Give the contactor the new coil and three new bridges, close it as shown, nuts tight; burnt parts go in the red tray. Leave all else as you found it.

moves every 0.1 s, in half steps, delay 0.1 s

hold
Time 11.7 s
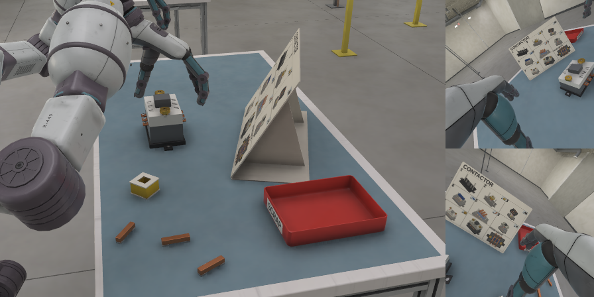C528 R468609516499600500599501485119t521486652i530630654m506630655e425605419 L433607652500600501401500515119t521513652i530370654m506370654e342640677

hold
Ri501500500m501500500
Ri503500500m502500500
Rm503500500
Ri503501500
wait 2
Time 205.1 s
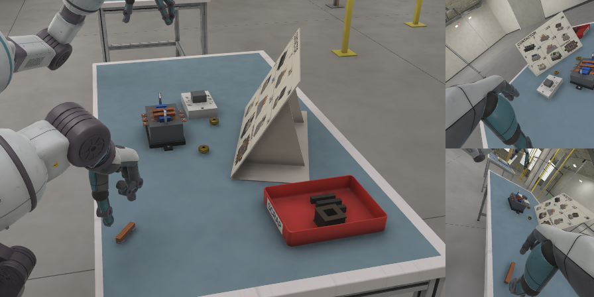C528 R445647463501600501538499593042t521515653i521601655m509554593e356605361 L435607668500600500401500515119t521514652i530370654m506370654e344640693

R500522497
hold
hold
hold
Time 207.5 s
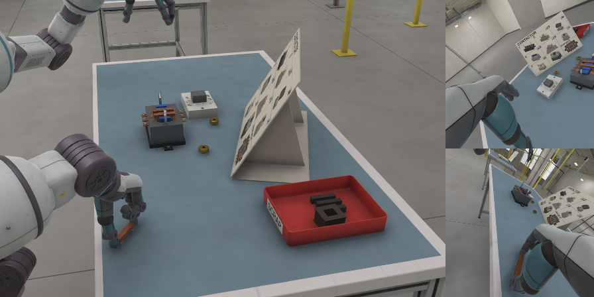C528 R446662464500600500538500592034t522520653i522595655m509555591e356610361 L435607668500600501401500515119t521514652i530370654m506370654e344640693

Rt501515498i502485498m500500496
R502498499m500500496
R500490500m500500496
R500478500m500500496
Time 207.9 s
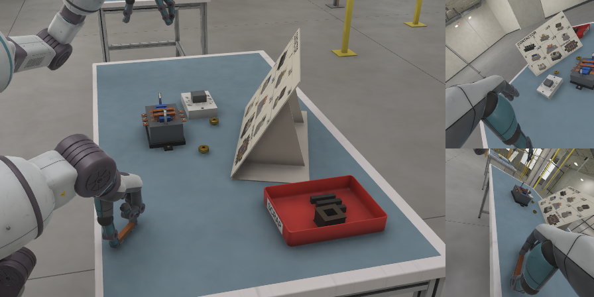C528 R446662463500600500538500592032t521521653i522594655m509554586e356610361 L435607668500600501401500515119t521514652i530370654m506370654e344640693

R500462503
R501452507500502500500m500500496
R502456524500506500500
R503466541500510500500m500501497e529480512
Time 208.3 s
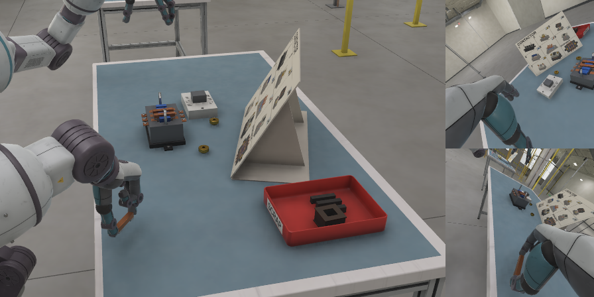C528 R446654464500600500539500592032t521521653i522594655m509554582e357608362 L435607668500600501401500515119t521514652i530370654m506370654e344640693

R506472566500514500500e545478520
R505472584500518500500e555472525
R505474600500520500500m500501499
R506472604500522500500
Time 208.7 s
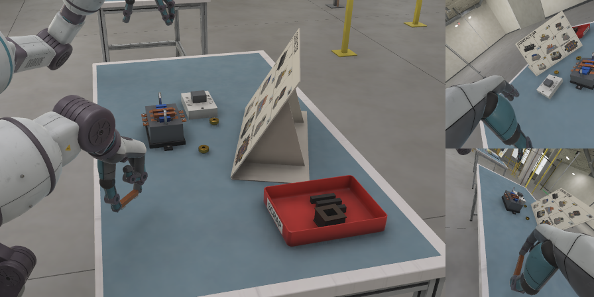C528 R447648478500600500549500587033t521521653i522594655m509555580e365604365 L435606668500600501401500515119t521514652i530370654m506370654e344640693

R507472609502524499500e580472545
R507470609502524499500e582464554
R507470609502524499500e584462563
R507468609502524499500e583460568
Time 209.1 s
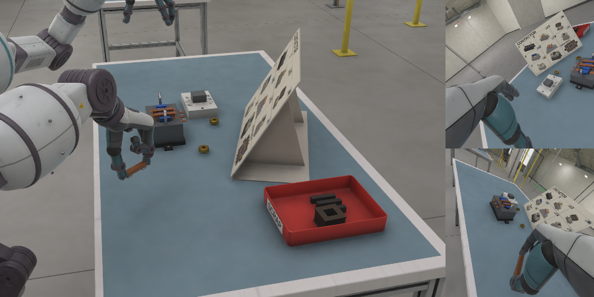C528 R448642500499600500563500578033t521521653i522594655m509556579e381598375 L435607668500600501401500515119t521514652i530370654m506370654e345640693

R506474607502524499500e584464578
R507470609502524499500e583456584
R509468610500524497500
R507474609499524498500
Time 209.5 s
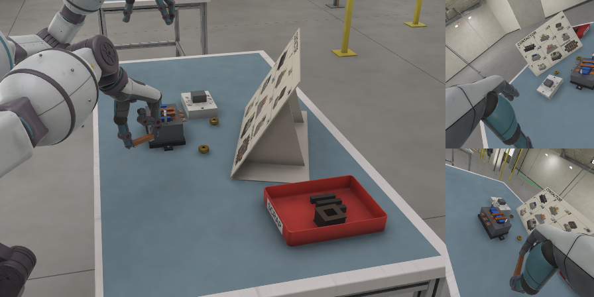C528 R450636522500600500575500566033t521521653i522594655m509556579e398589391 L435606668500600501401500515119t521514652i530370654m506370654e344640693

R507474609500524500500e573460609
R507478609502524499500e565460612
R506486610502524499500e559460617
R507494611500524497500e555466621
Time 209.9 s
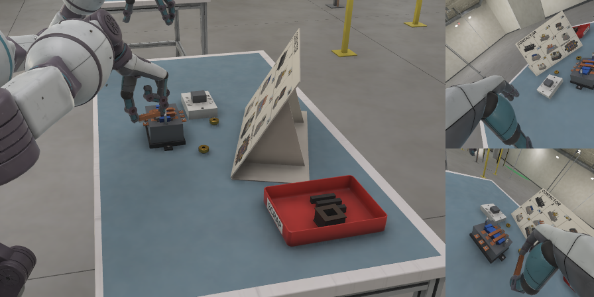C528 R452632545500600500585500552033t521521653i522594655m509556579e413581412 L435607668500600501401500515119t521514652i530370654m506370654e344640693

R510498612499526498500e551472629
R510500612499526498500e544478627
R509498607502524499500e533476626
R507502599502520499500e524482613
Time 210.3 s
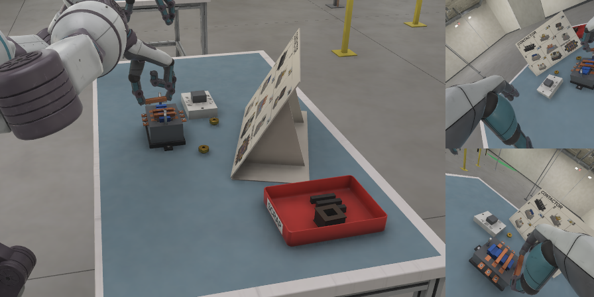C528 R453631567500600500593500536033t521521653i522594655m509556579e423575438 L435607668500600501401500515119t521514652i530370654m506370654e344640693

R506504581500518497500
R505512561500514497500
R502528540502510499500
R502544522
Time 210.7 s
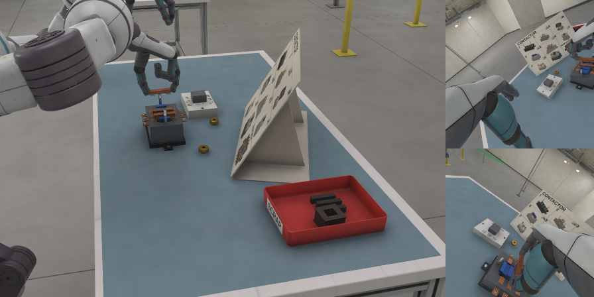C528 R454633583500600500597500524033t521521653i522594655m509556579e427573458 L435607668500600501401500515119t521514652i530370654m506370654e344640693

R501548507e507522512
R498542501e504514502
R500524500
R500510500
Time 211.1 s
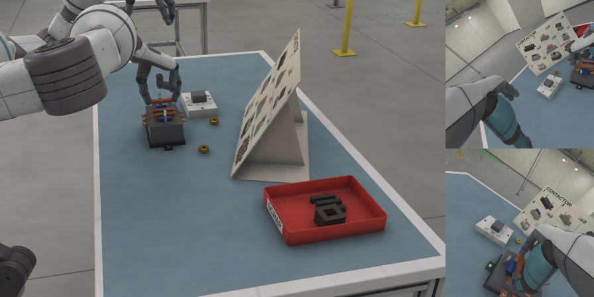C528 R454642585500600501597500523033t521521653i522594655m509556579e429577462 L435607668500600501401500515119t521514652i530370654m506370654e344640693

hold
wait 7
R503502503497500505500
R505504503496500511500
R507506505497500515500
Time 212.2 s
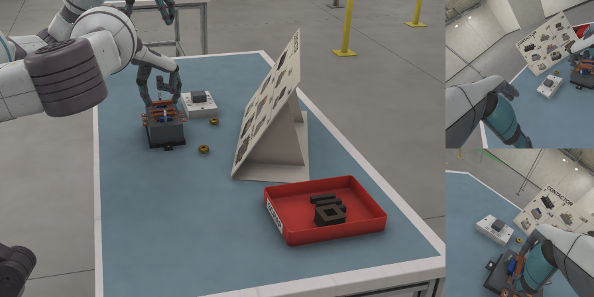C528 R455642585499600500597501523033t521521653i522594655m509556579e429577462 L435607668500600501401500515119t521514652i530370654m506370654e344640693

R507508502499500514500
R506508500498500510500
R502506499
R496504498
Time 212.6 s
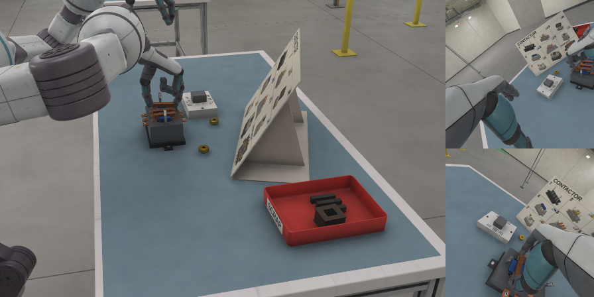C528 R456644585490599498597510523033t521521653i522594655m509556579e430580464 L435607668500600501401500515119t521514652i530370654m506370654e344640693

R493504498500500497500
R494504500500500494500
R494504500502500493500
R497502500504500489500
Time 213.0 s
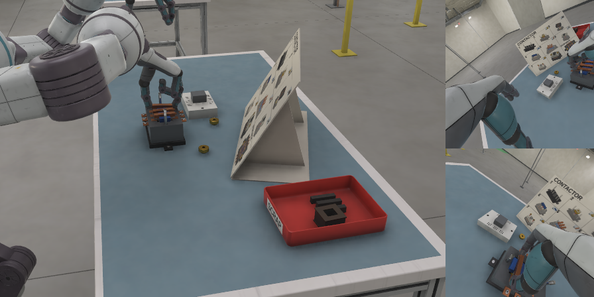C528 R455645585491600498597509523033t521521653i522594655m509556579e430580463 L435607668500600501401500515119t521514652i530370654m506370654e344640693

R499502498504500486500
R499502498501500489500
R500500500500500494500
R500500500500500497500
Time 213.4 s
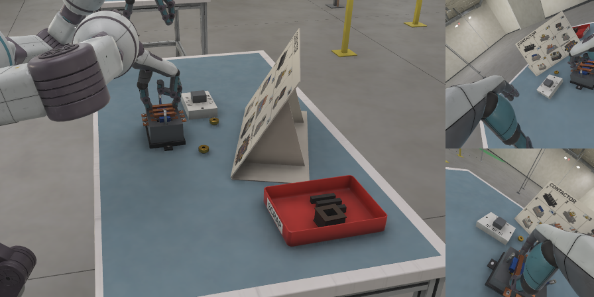C528 R455645585499600500597501523033t522521653i522594655m509556579e430580462 L435607668500600501401500515119t521514652i530370654m506370654e344640693

R500500500
hold
hold
R500502500t501508499i501493499
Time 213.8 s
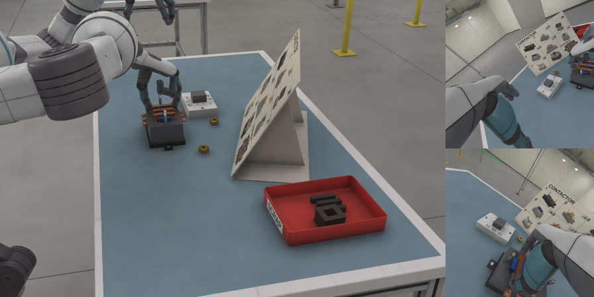C528 R455645585501600500597499523033t522521653i522594655m509556579e430580462 L435607668500600501401500515119t521514652i530370654m506370654e344640693

Rt501500500i500499500
Rt500499500i500501500
R500496500
R500480500t500499500i500501500e495482504
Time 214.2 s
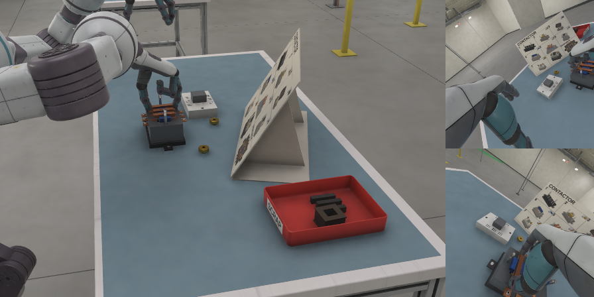C528 R455645585500600500597499523036t522519653i522596655m509556579e430580462 L435607668500600501401500515119t521514652i530370654m506370654e344640693

R500462500t500499500i500501500e493474498
R502446496t500495500i500505500m500500501e491468492
R503446487i500505500m500499506
R507454471t500497500m500498509
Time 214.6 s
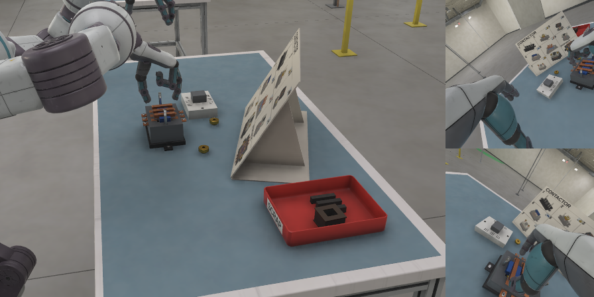C528 R455637584501600500597499523040t522517653i522599655m509556580e429576462 L435607668500600500401500515119t521514652i530370654m506370654e344640693

R507472455m500498509
R510486450m500500507
R509492458m500501505e491494458
R505498475
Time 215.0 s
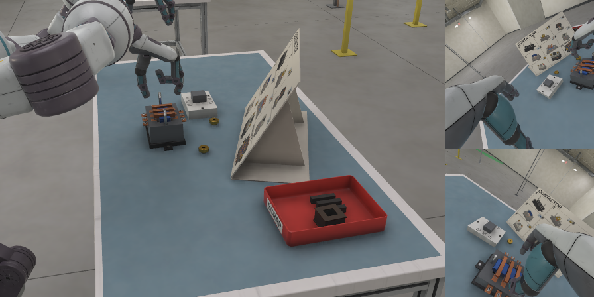C528 R456632576501600500597499523042t522515653i522601655m509554590e427573454 L435607668500600500401500515119t521514652i530370654m506370654e344640693

hold
R500500500m500500501
hold
hold
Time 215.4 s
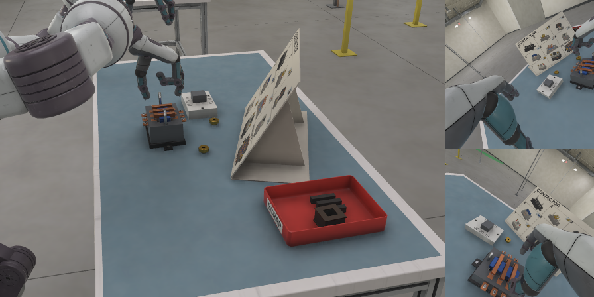C528 R457632574500600500597499523042t522515653i522601655m509555593e426572451 L435607668500600500401500515119t521514652i530370654m506370654e344640693

Rt499499500i500502500m500500501
Rt499493501i502509501m499501514
Rt499483501i506519501m498518541
Rt500476499i508520500m499545556
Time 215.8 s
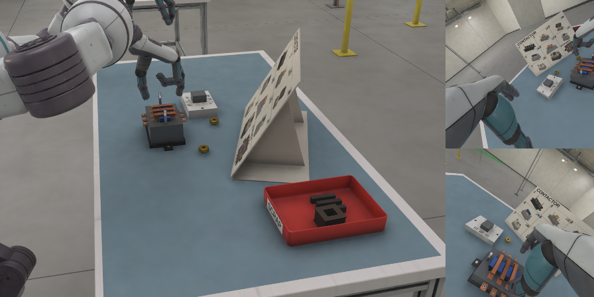C528 R457632574500600500597500523049t521511654i523607655m508554601e426572451 L435607668500600501401500515119t521514652i530370654m506370654e344640693

Rt501479498i509516499m501571544
Ri507511498m502552521
Rt500495499m502531503
Rm501513499
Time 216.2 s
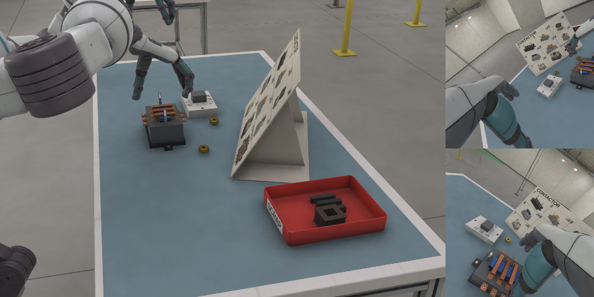C528 R457632574500600500597500523117t522487652i533628654m508621655e426572451 L435607668500600501401500515119t521514652i530370654m506370654e344640693

hold
R503498503t500503501i500496501m500494500
R505492509t500506501i500493500m500487500
R509492524t500509501i500490500m500487500
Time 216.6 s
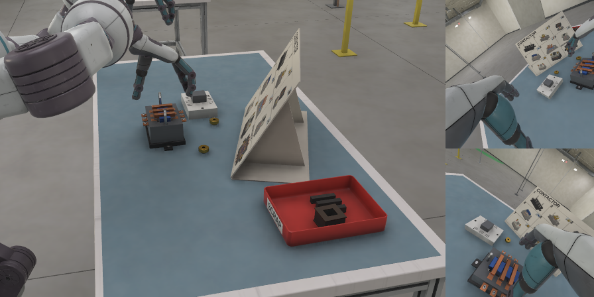C528 R457631574500600500597500523118t522488652i534627655m509625654e426572451 L435607668500600501401500515119t521514652i530370654m506370654e344640693

R518494543t500511500i500490499m500490500
R530500564t500511500i500490500m500491500
R539500584t500511500i500490500m500490500e511504585
R544502596t500511500i500490500m500489500e508502600
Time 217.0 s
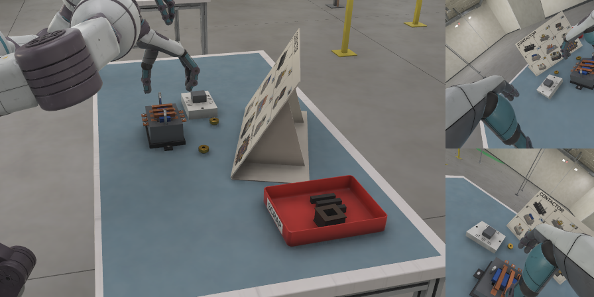C528 R461630584500600500597500523090t522501653i534613654m509611654e428573459 L435606668500600501401500515119t521514652i530370654m506370654e344640693

R545500603t500511500i500489500m500489500e505504605
R545500601502502499500t500511500i500489500m500490500e501508604
R544500596t500511500i500494500m500495500
R541508586t500504500i500495500m500497500
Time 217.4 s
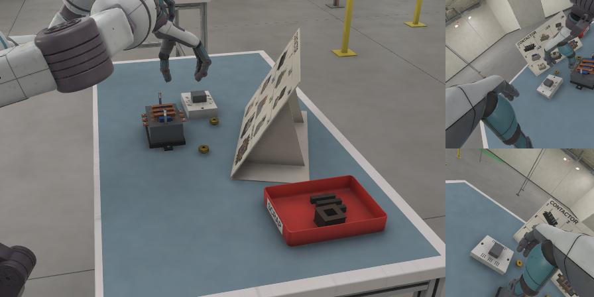C528 R470630604499600500597501523064t522514653i534600654m509598654e429574480 L435607668500600501401500515119t521514652i530370654m506370654e344640693

R536516577t500503500i500497500
R529526562t500499500i500500501e494520565
R521532547t500504500i500498500m500498500
R514536530t500501500i500499500m500499500
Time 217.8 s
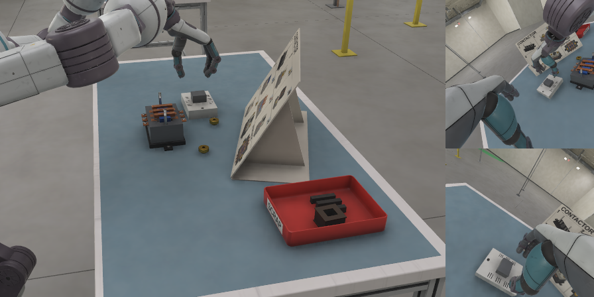C528 R477634619499600500597501523058t522518653i534598655m509596654e428578497 L435607668500600501401500515119t521514652i530370654m506370654e344640693

R506540513t500502500
R503530503i500499500m500501500
hold
R500504500
